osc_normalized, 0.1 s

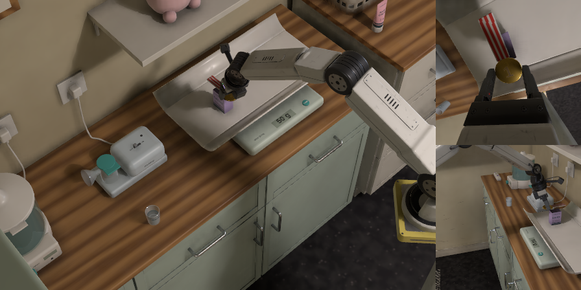R 614 -389 160, 18 -31 -93, -86 -52 0, 47. Camera 516 896 1687, 6 -58 -81, -100 -7 -3

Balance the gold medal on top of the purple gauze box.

[0.008, -0.015, -0.037, 0.000, 0.000, 0.000, -0.11]
